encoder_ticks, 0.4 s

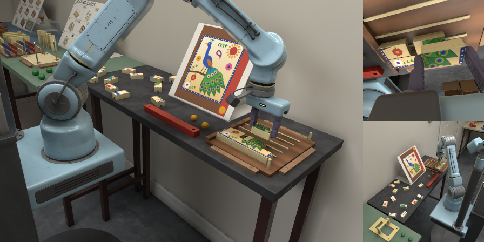R joints 39 34 -15 94 -7 63 -75, 408 -404 79, 0 0 -100, 0 -100 0, 55. Torso joints 424. Base. Camera -249 -792 443, 63 64 -45, 73 -68 4
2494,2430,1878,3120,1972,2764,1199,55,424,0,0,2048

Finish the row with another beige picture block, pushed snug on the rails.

2549,2498,1887,3025,1970,2793,1149,45,424,0,0,2048
